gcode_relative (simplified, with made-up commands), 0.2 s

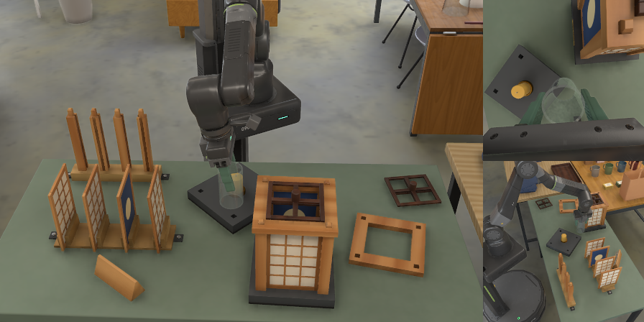R 528 -279 171, 11 17 -98, 86 -51 1, 57. Base. Camera 1502 -703 1013, -73 34 -60, 43 90 -2

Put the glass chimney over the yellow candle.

G91 G1 X-37.8 Y21.9 Z8.9 A0.0 B0.0 C0.0 S52.1
